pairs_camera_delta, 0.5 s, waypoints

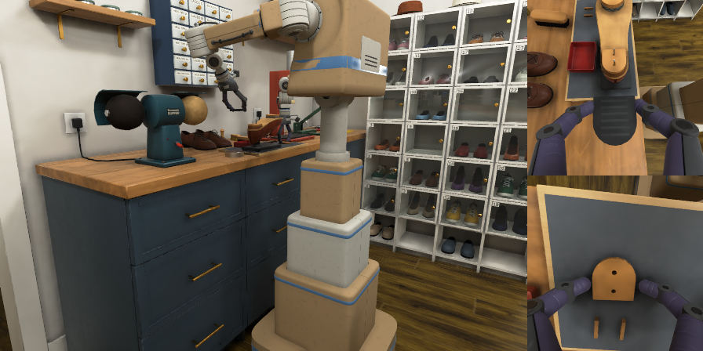R 115 -184 1807, 0 98 22, -53 18 -83, 58, tips 0 -38 137, 0 37 138. L -109 -288 1423, 33 70 63, 82 12 -57, 47, tips 0 31 146, 0 -32 146. Base. Camera 1135, 0 -98 -22

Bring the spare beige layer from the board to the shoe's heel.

R: position x=+0 y=+5 z=+0 rotation rx=+0.0 ry=+0.4 rz=+0.2 grip=-1 thumb thumb_x=+0 thumb_y=+2 thumb_z=-3 index index_x=+0 index_y=-2 index_z=-4 | L: position x=+0 y=+0 z=+0 rotation rx=+0.2 ry=+0.1 rz=-0.3 grip=-15 thumb thumb_x=+0 thumb_y=-31 thumb_z=-12 index index_x=+0 index_y=+45 index_z=-20 | base forward=+0 left=+0 turn_left=+0.0
